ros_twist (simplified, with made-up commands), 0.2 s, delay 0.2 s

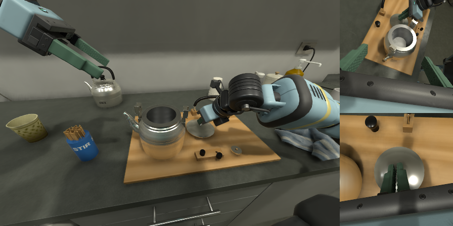R 496 -242 61, 57 11 -82, 20 -98 1, 5. L 491 61 291, 4 -71 -70, -100 -7 0, 110. Base. Head -15 34. Camera 179 -23 346, 80 -21 -56, -26 -97 0

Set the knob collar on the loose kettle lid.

right_twist: {linear: {x: -0.003, y: -0.040, z: 0.042}, angular: {x: 0.00, y: 0.00, z: 0.00}}
right_gripper: {position: 0.000}
left_twist: {linear: {x: 0.000, y: 0.000, z: 0.000}, angular: {x: 0.00, y: 0.00, z: 0.00}}
left_gripper: {position: 0.110}
cmd_vel: {linear: {x: 0.000, y: 0.000}, angular: {z: 0.00}}
head: {pan: 0.00, tilt: 0.00}
